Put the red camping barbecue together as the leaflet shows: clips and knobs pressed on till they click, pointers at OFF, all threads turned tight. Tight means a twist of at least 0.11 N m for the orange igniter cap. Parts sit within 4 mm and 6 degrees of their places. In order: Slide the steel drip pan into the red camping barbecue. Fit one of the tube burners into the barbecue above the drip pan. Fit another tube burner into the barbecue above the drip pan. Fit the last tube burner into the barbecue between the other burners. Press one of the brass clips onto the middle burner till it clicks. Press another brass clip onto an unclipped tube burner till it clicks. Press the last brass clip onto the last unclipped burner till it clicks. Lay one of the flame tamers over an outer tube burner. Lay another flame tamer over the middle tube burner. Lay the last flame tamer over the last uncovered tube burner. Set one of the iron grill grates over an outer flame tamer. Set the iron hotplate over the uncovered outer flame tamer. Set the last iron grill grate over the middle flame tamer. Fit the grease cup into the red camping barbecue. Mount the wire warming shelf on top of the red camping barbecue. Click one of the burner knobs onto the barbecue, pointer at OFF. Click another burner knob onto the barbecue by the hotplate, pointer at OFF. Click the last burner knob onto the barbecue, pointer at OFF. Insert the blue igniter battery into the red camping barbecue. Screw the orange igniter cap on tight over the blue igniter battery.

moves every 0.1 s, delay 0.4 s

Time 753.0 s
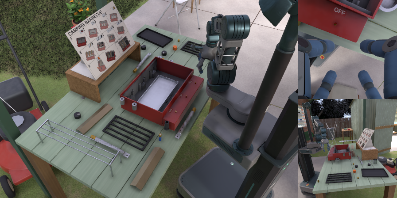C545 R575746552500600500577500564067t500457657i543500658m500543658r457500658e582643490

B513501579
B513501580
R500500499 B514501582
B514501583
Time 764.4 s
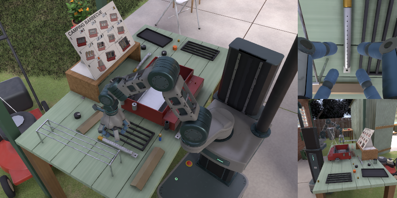C545 R456762450500600500596500527054t500463657i537500658m500537657r463500657e510653432

R499511500
R500523500
R500533500
R499537501
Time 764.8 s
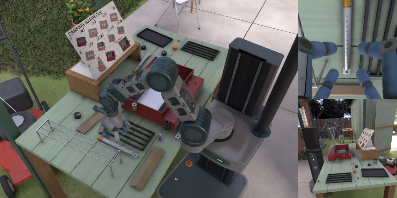C545 R456764450500600500596500527056t500463657i537500657m500537657r463500657e510653432

R500535500
R500530500499500501500
R500525500
R500520501
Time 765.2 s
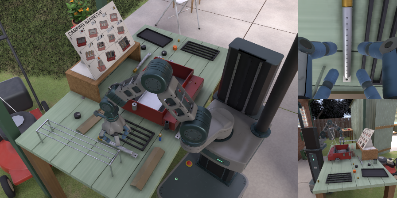C545 R456776451500600500596499527056t500463657i537500657m500537657r463500657e503659435

R500512499
R500504499
hold
Rt500504500i496500500m500496500r504500500
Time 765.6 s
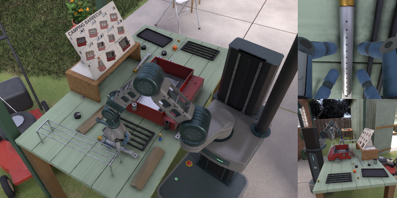C545 R456787451500600499596500527056t500463657i537500657m500537657r463500657e497664437

hold
Rt500504500i495500500m500496500r504500500
Rt500504500i495500500m500496500r504500500
Rt500504500m500496500r504500500
Rt500504500i495500500m500496500r504500500
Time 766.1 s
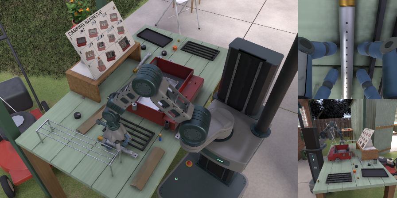C545 R456788451500600500596500527053t500464657i536500657m500536657r464500657e496665437

Rt500504500i495500500m500496500r504500500
Rt500504500m500496500r504500500
Rt500504500i495500500m500496500r504500500
Rt500504500i495500500m500496500r504500500
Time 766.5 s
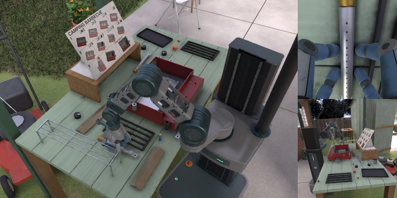C545 R456788451500600500596501527042t500470657i531500657m500531657r470500657e496665437

Rt500501500i499500500m500500501r501500500
Rt500508496i486500494m500487494r513500494
Rt500517491i473500486m500473486r526500486
Rt500524487i464500478m500464478r535500478
Rt500522488i466500479m500466480r533500480
hold
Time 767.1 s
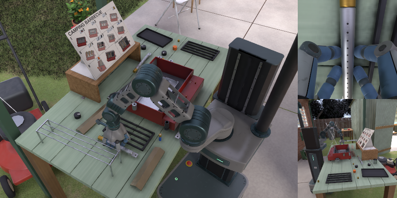C545 R456788451499600500596501527036t500474658i528500658m500528658r473500658e496665437

Ri467500480
Rm500468480
hold
R500498500
R500489501500499500500
R501478503500496500500
R506471514500484500500
R512467525500470500500
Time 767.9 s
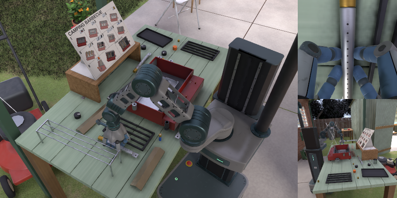C545 R456788451500600499596500527030t500476656i525500656m500525656r476500656e496665437

R518465525500461500500
R522463518500457500500
R525464509501456500500
R526466504501456500500
